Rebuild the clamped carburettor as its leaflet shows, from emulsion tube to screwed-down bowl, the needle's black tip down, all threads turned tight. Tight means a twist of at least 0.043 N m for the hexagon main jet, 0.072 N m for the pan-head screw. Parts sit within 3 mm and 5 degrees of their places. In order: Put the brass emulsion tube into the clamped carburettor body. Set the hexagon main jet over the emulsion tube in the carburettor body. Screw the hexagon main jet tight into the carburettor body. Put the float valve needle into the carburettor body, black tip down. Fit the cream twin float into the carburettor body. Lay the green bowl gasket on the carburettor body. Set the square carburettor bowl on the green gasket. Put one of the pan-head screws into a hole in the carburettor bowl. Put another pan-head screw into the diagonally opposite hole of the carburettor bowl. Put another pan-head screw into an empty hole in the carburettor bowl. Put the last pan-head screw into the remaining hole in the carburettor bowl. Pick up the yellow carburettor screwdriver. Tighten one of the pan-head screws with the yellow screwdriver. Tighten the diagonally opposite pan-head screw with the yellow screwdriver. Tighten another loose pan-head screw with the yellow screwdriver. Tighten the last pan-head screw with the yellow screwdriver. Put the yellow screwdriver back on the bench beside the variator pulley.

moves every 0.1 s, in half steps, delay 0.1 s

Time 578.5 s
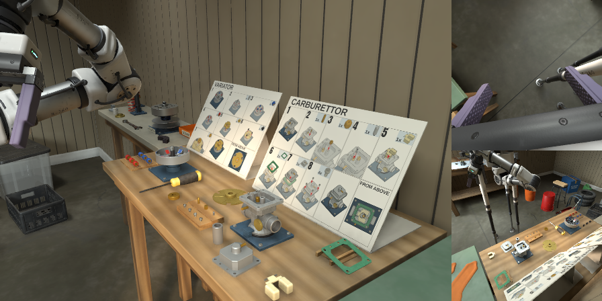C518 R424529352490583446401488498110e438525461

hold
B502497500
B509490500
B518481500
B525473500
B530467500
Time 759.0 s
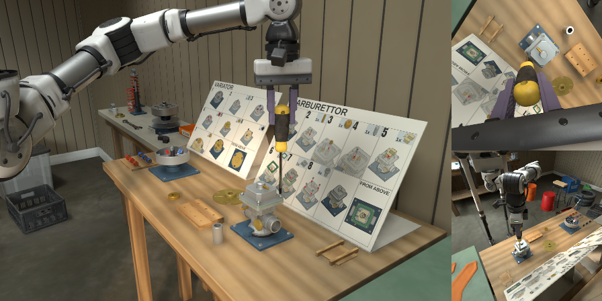C518 R529549438500600500402500480031e442503460

R500500502499388498500
R500500502498388500500e496496499
R498498500498388500500e500504502
R498498500498388500500
R498500501500388500500e500500500
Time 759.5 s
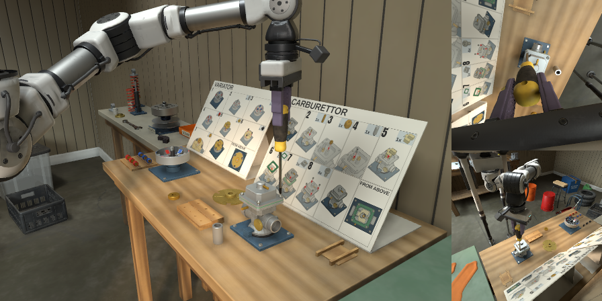C518 R528549438500600500468500405031e442502460

R498500500500386498500e500504502
R500500498499388498500e498500501
R500498500499388498500e500504502
R498498500500388500500
R499502498500386500500e501506502
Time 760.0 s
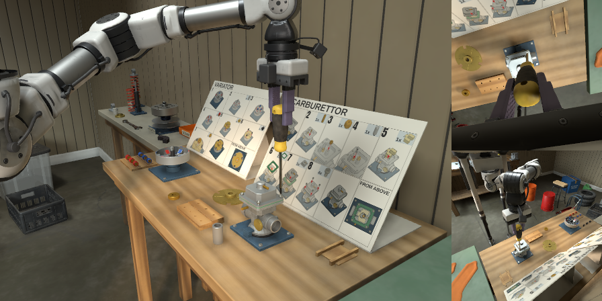C518 R528549438500600500566500424031e442503460

R500500498498386500500
R500502498499392498500e498496500
R500504500500418500500e501508502
R499510498500454500500e504522507
R500508500500508500500
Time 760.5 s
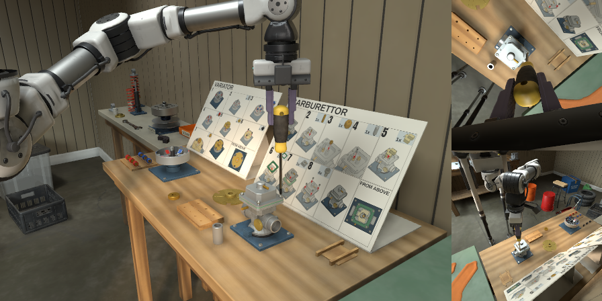C518 R528549438500600500600500500031e442503461

R500504502500556500500
R500502502500590502500
R500502502501606502500e505512503
R500502500501612502500
R500502500501614502500
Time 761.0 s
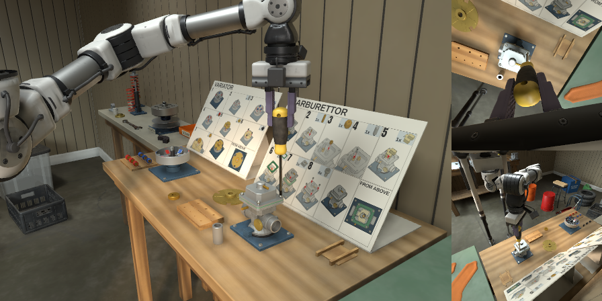C518 R528550438500600500581500442031e443509462

R500502500501612502500
R500502502500612502500
R500502502500612502500
R502502500501612502500e504504499
R502502499501612502500e501492496
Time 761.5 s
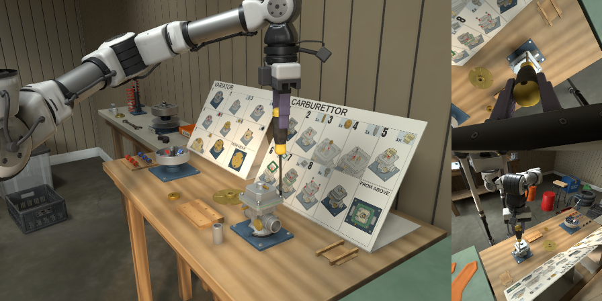C518 R528550439501600500491500400031e444513463

R500502500501614502500
R500502500501614502500
R500502500501612502500e500494498
R500502498501612502500
R500502498501612502500
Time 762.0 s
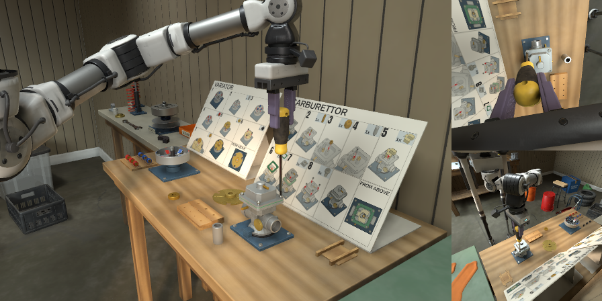C518 R529550438500600500409500458031e445513463

R500502498501612502500e500498498
R500502500501612502500e497488497
R500502500501612502500
R500502500501614502500
R500502500501614502500e498496500
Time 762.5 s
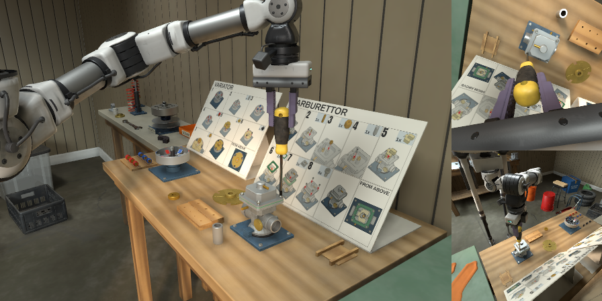C518 R529550438500600500418500557031e445514463

R498502500501612502500
R498502500502612500500
R498502500501602502500
R500496500501550502500
R500490500500488500500e499486496
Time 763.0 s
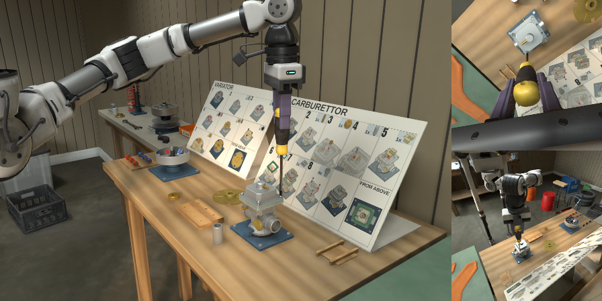C518 R529550438500600500500500600031e446515463

R500490500500436500500
R500494500500404500500
R502498500499390498500
R501500502499388498500
R500500502500388498500
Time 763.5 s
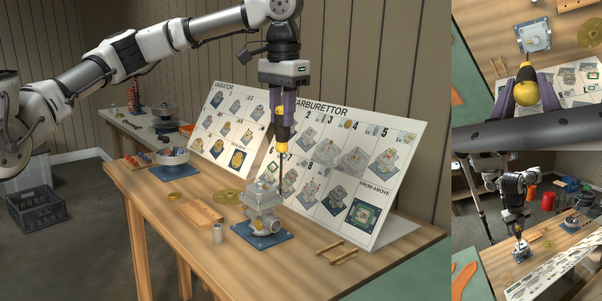C518 R529549438500600500433500575031e444510462

R500498502498386500500e497486497
R501498502498386500500
R501500502499388498500
R500500500500388498500
R498498501500388498500
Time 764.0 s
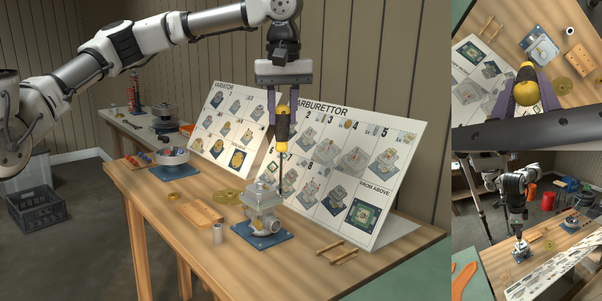C518 R529549438500600500402500480031e443504461

R498498501499388498500e497490497
R498500501499388498500e498502501
R500500500498388500500
R500498500498386500500e502502500
R498498500499386498500
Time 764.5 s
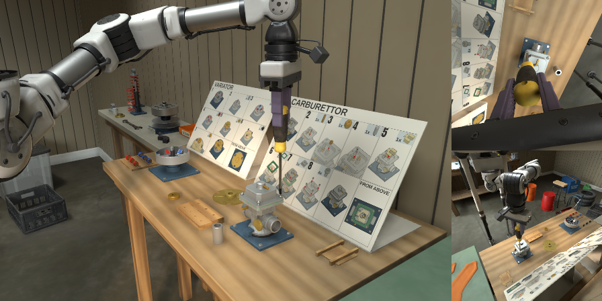C518 R529549439500600500468500405031e442503460

R498502500500388498500e497504503
R498500500500388500500e501506502
R499500498498388500500
R500498500498388500500e500500500
R498498500499388498500e502502500
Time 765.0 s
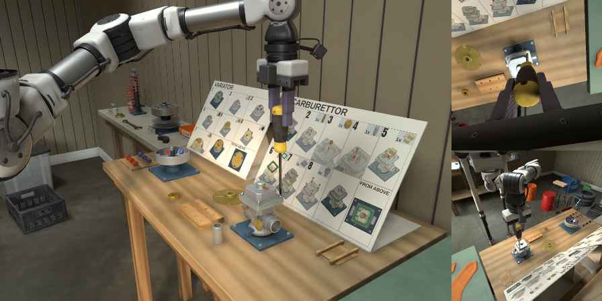C518 R528549438500600500566500425031e442503460

R500500498500386498500e502504500
R500502498500392500500e502504500
R500506498498418500500
R500510500500446500500
R500508500500474500500
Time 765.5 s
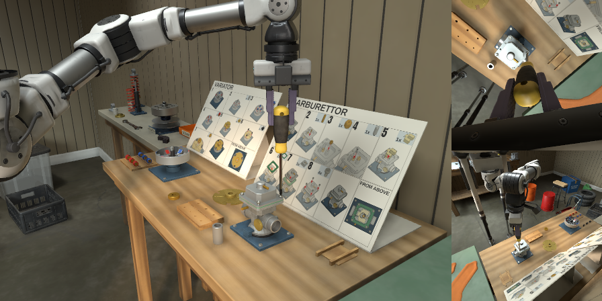C518 R528550438500600500600500504031e442503460

R500504500500492500500
hold
hold
R500502500500534500500
R500502502502570500500
